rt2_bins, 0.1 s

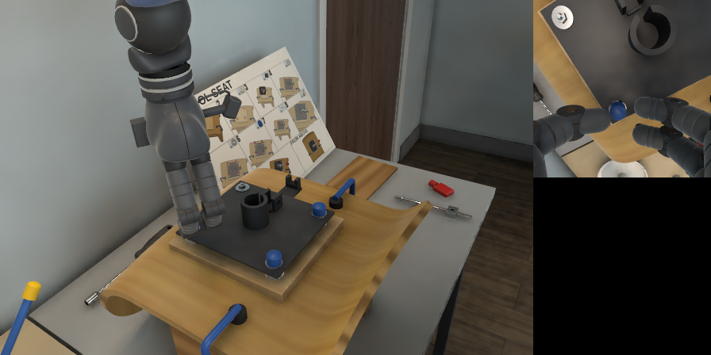R 576 -617 253, 0 0 -100, -11 99 0, 22, tips 0 -23 158, 15 21 160, -15 22 160. Base. Camera 601 -107 625, -21 -81 -54, -95 29 -7

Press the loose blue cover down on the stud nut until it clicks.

0 129 133 128 128 128 128 218 128 128 128 128 128 128 128 128 128 128 128 128
